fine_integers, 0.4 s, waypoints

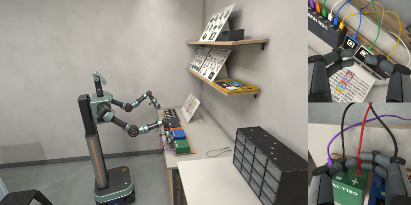R 617 -413 858, 0 -34 -94, 15 93 -34, 2, tips 0 -12 129, 12 7 130, -12 8 131. L 705 192 992, 39 -32 -87, -19 89 -41, 19, tips 0 19 130, 12 -17 131, -12 -18 131. Base. Camera 189 -1630 1800, 23 91 -35, 96 -27 -8
61745,-41250,85803,2233,30582,-5368,238,0,-1161,12901,1152,730,12968,-1152,845,13059,70475,19154,99232,-3868,27083,-5431,1919,0,1855,12961,1151,-1749,13055,-1151,-1799,13077,0,0,0

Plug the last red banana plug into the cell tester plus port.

62131,-41508,85812,2231,30587,-5372,0,0,-87,12206,1151,50,12523,-1151,-45,12551,70502,19110,99218,-3862,27105,-5368,1911,0,1929,13035,1151,-1745,13045,-1151,-1845,13078,-10,-21,2
